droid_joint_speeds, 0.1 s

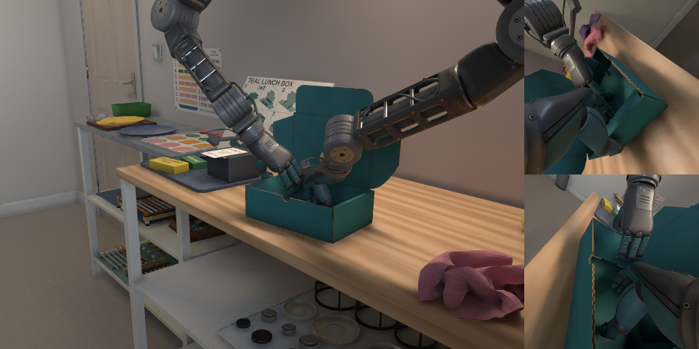R joints -6 36 -99 97 -55 -42 61, -24 -34 877, 12 -4 -99, 39 92 1, 68, tips 10 7 124, 20 90 125, 4 89 125, -12 90 122. L joints -25 46 -81 105 -67 -40 34, -15 107 911, 42 17 -89, -14 98 12, 43, tips 15 -19 125, 21 -80 126, 4 -74 125, -12 -75 122. Torso joints 745. Base. Camera -777 -700 1250, 64 72 -27, 75 -66 0

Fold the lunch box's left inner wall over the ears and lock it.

[0.00, 0.00, 0.00, 0.00, 0.00, 0.00, 0.00, 0.30, 0.000, 0.000, 0.000, 0.000, 0.000, 0.000, 0.000, 0.000, 0.000, 0.000, 0.000, 0.000, 0.00, -0.06, -0.02, -0.21, -0.43, 0.00, 0.29, 0.61, 0.000, 0.000, 0.000, 0.000, 0.000, 0.000, 0.000, 0.012, 0.000, 0.000, 0.012, 0.000, 0.000, 0.000, 0.000, 0.00]
